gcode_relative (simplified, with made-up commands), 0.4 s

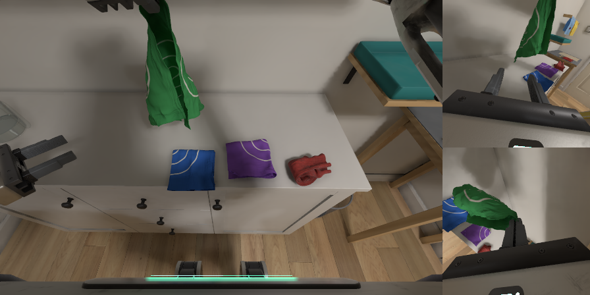R 471 113 1186, 67 -20 -72, 73 -2 68, 2. L 344 347 958, 69 -71 -13, -72 -70 0, 50. Base. Head 0 54. Camera 113 0 1286, 58 0 -81, 0 -100 0

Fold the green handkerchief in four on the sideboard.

T1 G91 G1 X5.2 Y-24.9 Z-0.2 A-6.7 B-0.3 C-6.0 S0.0
